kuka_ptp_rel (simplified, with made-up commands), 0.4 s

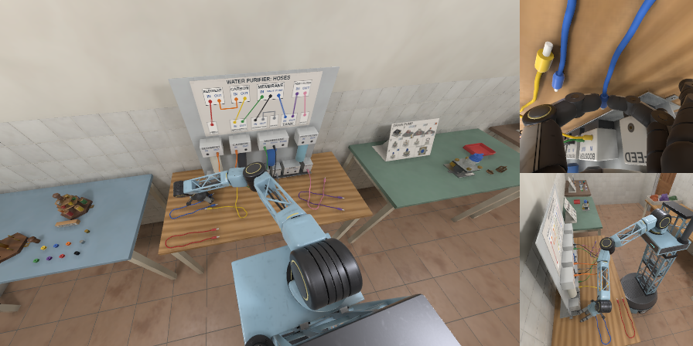R joints -1 107 76 71 -126 93 53, 761 343 830, 29 -42 -86, 88 46 8, 7, tips 0 -20 158, 30 115 165, 0 11 160, -30 99 174. Torso joints 740. Base. Head -16 50. Camera 14 182 1887, 62 -18 -77, -28 -96 0

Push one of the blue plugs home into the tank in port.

PTP_REL {A1 -0.76, A2 -2.16, A3 2.40, A4 1.37, A5 2.08, A6 3.52, A7 -0.13}
GRIP(0.0)
SET_thumb({thumb_x 0.0, thumb_y -8.7, thumb_z 6.4})
SET_index({index_x 0.0, index_y -10.2, index_z 6.0})
SET_middle({middle_x 0.0, middle_y 13.9, middle_z 10.8})
SET_ring({ring_x 0.0, ring_y -4.9, ring_z 2.2})
SET_torso({t1 1.1})
